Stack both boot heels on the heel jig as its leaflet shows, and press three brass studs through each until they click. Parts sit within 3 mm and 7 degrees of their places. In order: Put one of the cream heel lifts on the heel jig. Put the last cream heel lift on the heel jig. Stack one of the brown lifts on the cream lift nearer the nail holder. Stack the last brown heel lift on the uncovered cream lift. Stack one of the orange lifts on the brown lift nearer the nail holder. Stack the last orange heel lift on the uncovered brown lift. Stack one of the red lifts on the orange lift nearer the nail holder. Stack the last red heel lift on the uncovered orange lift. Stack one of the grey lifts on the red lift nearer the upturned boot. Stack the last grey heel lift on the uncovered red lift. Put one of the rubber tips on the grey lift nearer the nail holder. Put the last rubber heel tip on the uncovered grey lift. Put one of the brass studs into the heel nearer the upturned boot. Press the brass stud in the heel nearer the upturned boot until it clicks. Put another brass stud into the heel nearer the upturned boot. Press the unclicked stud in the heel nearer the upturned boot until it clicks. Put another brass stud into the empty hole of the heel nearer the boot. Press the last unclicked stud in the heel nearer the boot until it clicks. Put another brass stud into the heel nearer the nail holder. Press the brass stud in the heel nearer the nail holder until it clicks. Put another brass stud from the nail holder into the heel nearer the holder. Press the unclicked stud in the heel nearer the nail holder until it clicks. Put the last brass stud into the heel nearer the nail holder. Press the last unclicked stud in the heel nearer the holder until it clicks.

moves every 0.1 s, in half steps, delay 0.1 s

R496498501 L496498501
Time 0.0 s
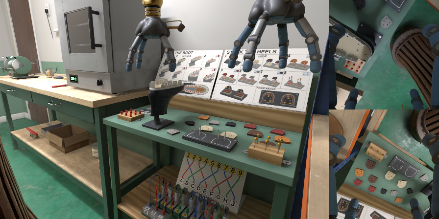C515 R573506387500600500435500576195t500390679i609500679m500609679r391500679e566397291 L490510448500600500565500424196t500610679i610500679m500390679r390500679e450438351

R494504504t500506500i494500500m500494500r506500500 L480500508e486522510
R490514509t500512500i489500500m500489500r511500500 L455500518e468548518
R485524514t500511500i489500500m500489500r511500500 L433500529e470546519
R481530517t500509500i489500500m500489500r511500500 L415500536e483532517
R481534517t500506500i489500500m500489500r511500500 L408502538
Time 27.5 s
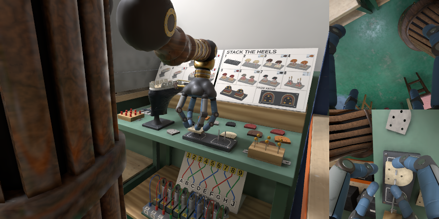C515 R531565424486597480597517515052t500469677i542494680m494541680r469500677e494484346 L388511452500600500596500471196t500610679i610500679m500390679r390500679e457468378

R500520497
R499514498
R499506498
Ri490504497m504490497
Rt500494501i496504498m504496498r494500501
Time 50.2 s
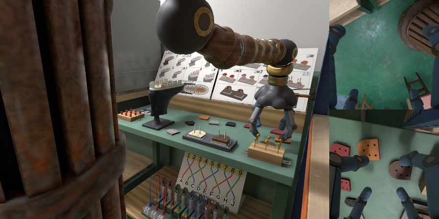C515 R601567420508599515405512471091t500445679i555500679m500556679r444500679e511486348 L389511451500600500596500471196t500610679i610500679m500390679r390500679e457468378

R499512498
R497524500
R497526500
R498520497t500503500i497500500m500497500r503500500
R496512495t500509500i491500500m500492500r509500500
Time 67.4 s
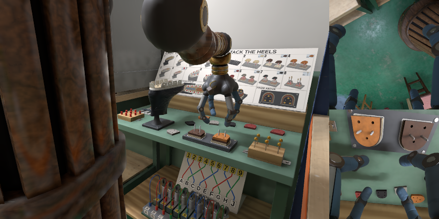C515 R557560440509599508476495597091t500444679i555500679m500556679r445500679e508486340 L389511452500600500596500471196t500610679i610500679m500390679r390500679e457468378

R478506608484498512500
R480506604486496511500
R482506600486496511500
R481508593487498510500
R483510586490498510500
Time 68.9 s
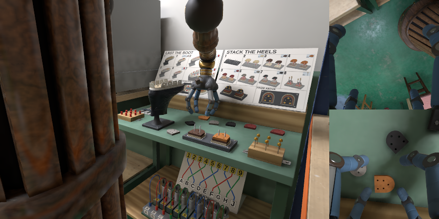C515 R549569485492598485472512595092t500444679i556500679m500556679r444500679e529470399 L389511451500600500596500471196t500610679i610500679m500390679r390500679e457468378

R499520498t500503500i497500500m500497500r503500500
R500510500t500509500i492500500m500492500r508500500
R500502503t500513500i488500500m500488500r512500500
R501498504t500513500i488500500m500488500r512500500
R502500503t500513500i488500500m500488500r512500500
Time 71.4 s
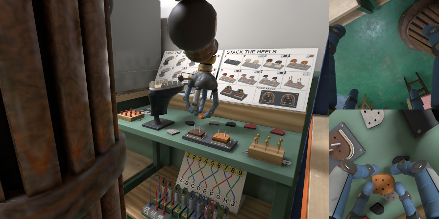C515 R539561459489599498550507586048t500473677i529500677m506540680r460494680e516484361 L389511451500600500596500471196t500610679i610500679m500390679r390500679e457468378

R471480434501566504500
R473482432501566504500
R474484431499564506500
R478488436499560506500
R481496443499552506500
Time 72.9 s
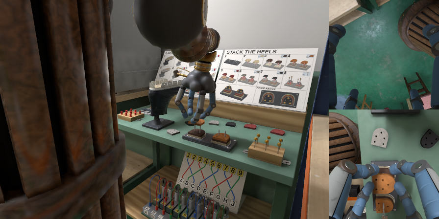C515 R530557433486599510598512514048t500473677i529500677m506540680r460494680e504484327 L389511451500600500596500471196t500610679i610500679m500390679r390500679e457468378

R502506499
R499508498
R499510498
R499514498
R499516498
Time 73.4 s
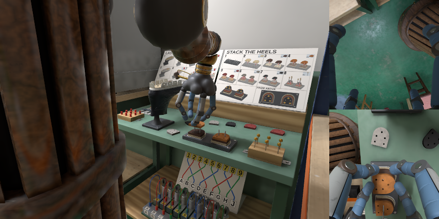C515 R530560433485598510598513515048t500473677i529500677m506540680r460494680e505484328 L389511451500600500596500471196t500610679i610500679m500390679r390500679e457468378

R499520498
R499522498
R499518498
R499512498
hold
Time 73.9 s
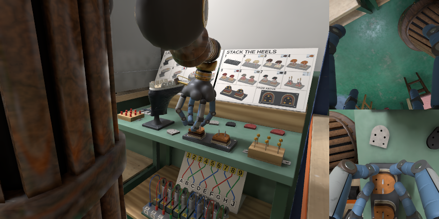C515 R530565433485598510598514515048t500473677i529500677m506540680r460494680e505484329 L389511452500600500596500471196t500610679i610500679m500390679r390500679e457468378

Rm496490497r509504497
Rt500493501i507500501m496496498r503504498
Rt500481502i518500502m496508499r492504499
Rt500474501i525500502m496515499r484504499
Rt500479500i521500501m496516500r484504500
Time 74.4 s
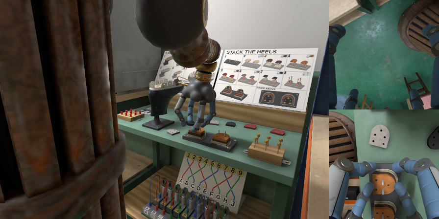C515 R530566433485598510598513515063t500460679i539500678m504543679r457496679e505484328 L389511451500600500596500471196t500610679i610500679m500390679r390500679e457468378

Rm496511500r489503500
Rt500496500m497505500
Rr499501500
hold
hold
R504486499500496500500
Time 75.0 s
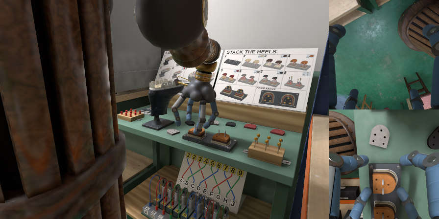C515 R530566433485598510598513515093t500444679i556500679m500557679r444500679e505484328 L389511451500600500596500471196t500610679i610500679m500390679r390500679e457468378

R514472499499488498500
R538466506499470498500
R561468516499452498500t500503500i498500500m500498500r503500500
R575478525499444498500t500505500i495500500m500495500r505500500
R580490529499440498500
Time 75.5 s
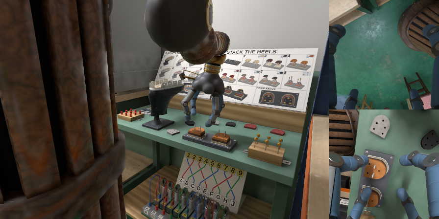C515 R540559435484599505590512541091t500445679i555500679m500556679r445500679e508485334 L388511451500600500596500471196t500610679i610500679m500390679r390500679e457468378

R583498529500438497500t500501500i499500500m500499500r501500500
R583504529499440496500t500504499i495500499m500495499r506500499
R582506527499440496500t500501500i499500500m500498500r501500500
R584508526500440497500t500502499i496500499m500496499r503500499
R586510527500442497500t500499501i501500501m500500501r499500501
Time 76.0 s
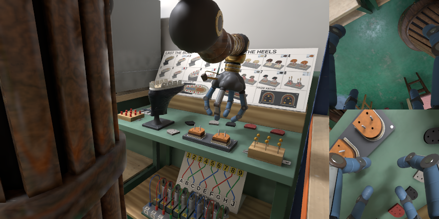C515 R564560443485599496552511585080t500450678i550500678m500550678r450500678e517485355 L389511452500600500596500471196t500610679i610500679m500390679r390500679e457468378

R588508528499442498500
R589508530499442498500
R589510530499444498500
R582514527498448501500
R570516524500456500500
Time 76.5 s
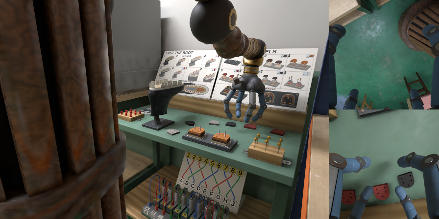C515 R588564451488599488500512599081t500449679i551500679m500550679r449500679e531479376 L389511452500600500596500471196t500610679i610500679m500390679r390500679e457468378

R542514515500472497500
R516512505500488497500
R502506499
hold
R497498500
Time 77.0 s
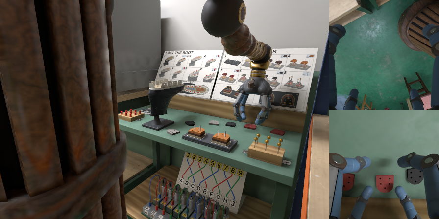C515 R597567454490598485482513598081t500449679i551500679m500550679r449500679e539474385 L389511451500600500596500471196t500610679i610500679m500390679r390500679e457468378

hold
R497500500
R497512500
R497526502
R497528502
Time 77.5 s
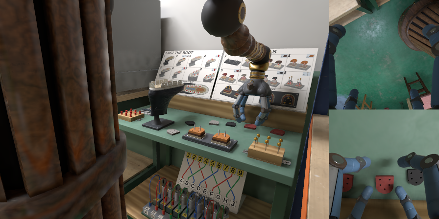C515 R597570454490598486482513598081t500449679i551500679m500550679r449500679e539474386 L389511451500600500596500471196t500610679i610500679m500390679r390500679e457468378

R497522500t500504500i497500500m500496500r504500500
R500510500t500509500i491500500m500491500r509500500
R502502503t500513500i487500500m500487500r513500500
R502498503t500513500i487500500m500487500r513500500
R500498503t500513499i487500499m500487499r514501499
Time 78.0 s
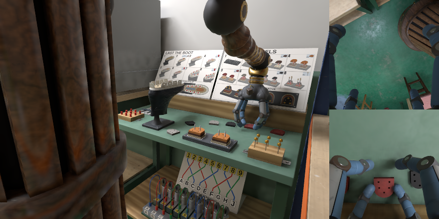C515 R597574455490598486482512598062t500460679i542500679m501542680r458499680e541473388 L389511451500600500596500471196t500610679i610500679m500390679r390500679e457468378

R498498501t500513500i487500500m499485499r515502499
Rt500501499i498500499m498495498r505503498
Rt500499499i498500498m496493496r507504496
Rt500498498
Rt500500499
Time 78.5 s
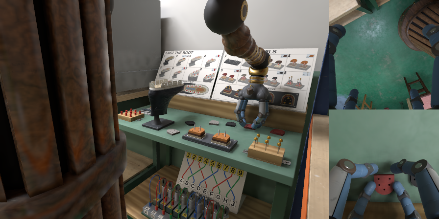C515 R598574456490599486482512598048t500469678i531500678m505537680r464496680e541472388 L389511451500600500596500471196t500610679i610500679m500390679r390500679e457468378

hold
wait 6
R495490496
R492480493
R481472482
R464466467
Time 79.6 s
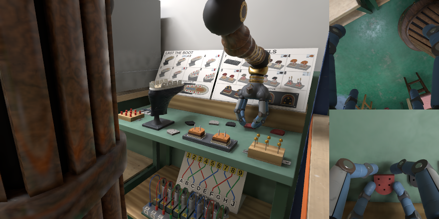C515 R597572455490599486482512598048t500469677i530500677m505537679r464496679e540473387 L389511452500600500596500471196t500610679i610500679m500390679r390500679e457468378

R441466444500502500500
R425468426
R416472418498502501500
R416474418498502501500
R417474420498502501500
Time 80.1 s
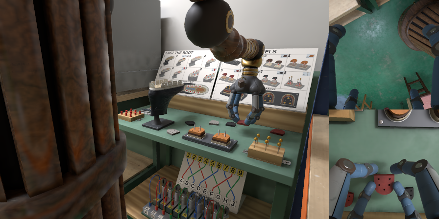C515 R581563439491599486484512598048t500469677i530500677m505537679r463496679e525483366 L389511451500600500596500471196t500610679i610500679m500390679r390500679e457468378

R417474420
R416476418498502501500
R417478420500504503500
R425484426
R438492439
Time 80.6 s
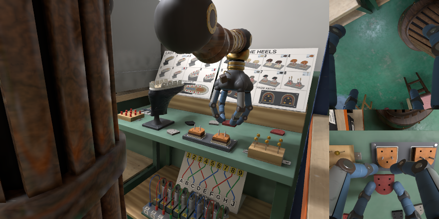C515 R559556418491599487486512598048t500469677i530500677m505537679r463496679e509486339 L389511451500600500596500471196t500610679i610500679m500390679r390500679e457468378

R462502464
R483510485
R495508496
hold
hold
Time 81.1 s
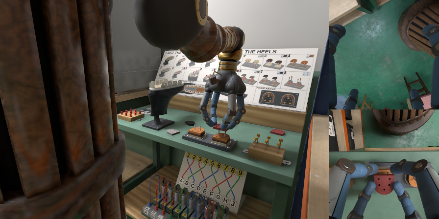C515 R550557409490599487486512598048t500469677i530500677m505537679r464496679e504484329 L389511452500600500596500471196t500610679i610500679m500390679r390500679e457468378

hold
hold
hold
R500502497
R502504496500500497500
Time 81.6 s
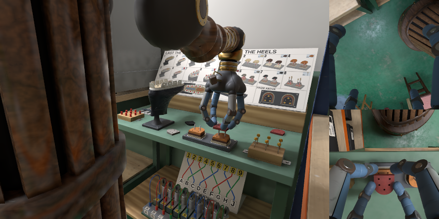C515 R550557409490599486486512598048t500469677i530500677m505537679r464496679e504484329 L389511451500600500596500471196t500610679i610500679m500390679r390500679e457468378

R500506497
R499508498
R499508498
R499510498
R498514497
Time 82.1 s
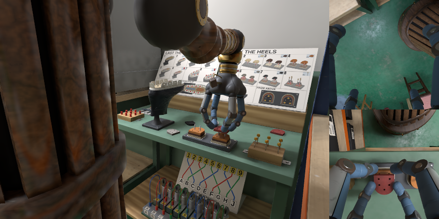C515 R551559409491599487486512598048t500469677i530500677m505537679r464496679e504484328 L389511451500600500596500471196t500610679i610500679m500390679r390500679e457468378

R498518497
R499518498
R499516498
hold
Rm496493497
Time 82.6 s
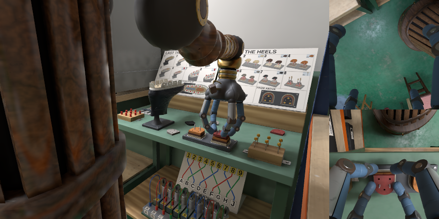C515 R551564409491599486486512598048t500469677i530500677m505537679r464496679e504484329 L389511451500600500596500471196t500610679i610500679m500390679r390500679e457468378

Rt500495500i505500500m496498498r501504498
Rt500487501i514500501m496507499r492504499
Rt500482502i519500502m496513500r486504500
Rt500485501m496513500r486503500
Ri509500501r491501501
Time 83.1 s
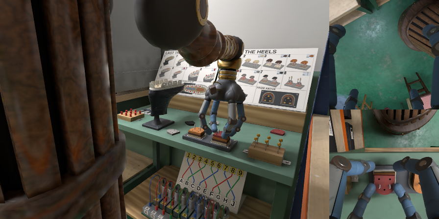C515 R551564408491599487486512598066t500457678i542500678m501543678r457499678e504484329 L389511451500600500596500471196t500610679i610500679m500390679r390500679e457468378

Rt500497500m499503500r497500500
hold
hold
hold
R503488500
R512478506
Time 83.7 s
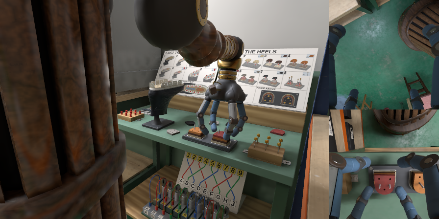C515 R551564409491599487486512598082t500449679i550500679m500551679r449500679e504484329 L389511451500600500596500471196t500610679i610500679m500390679r390500679e457468378

R542472521501504502500
R570474534501506502500t500502500i499500500m500498500r502500500
R592486543500506500500t500503499i495500499m500496499r504500499
R602498547500506497500t500502500i499500500m500498500r502500500
R605504547502506496500t500503499i496500499m500497499r504500499
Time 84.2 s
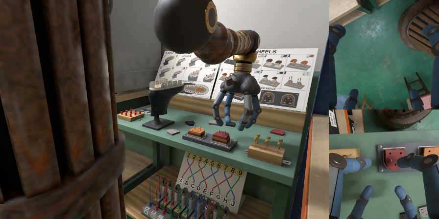C515 R568559417490599488490511599078t500451678i548500679m500549678r452500678e511486340 L389511452500600500596500471196t500610679i610500679m500390679r390500679e457468378

R606510545504506495500t500500501i501500501m500501501r499500501
R605514540505506494500i501500500
R605516540505506494500m500501501
R605518540505506494500
R603520539505506494500
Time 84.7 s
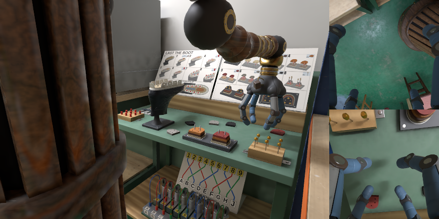C515 R598563430492599491496509600078t500451679i548500679m500549679r451500679e526483363 L389511451500600500596500471196t500610679i610500679m500390679r390500679e457468378

R593522534505506494500
R576524530505504494500
R545520516
R515512506
R500506500502502496500
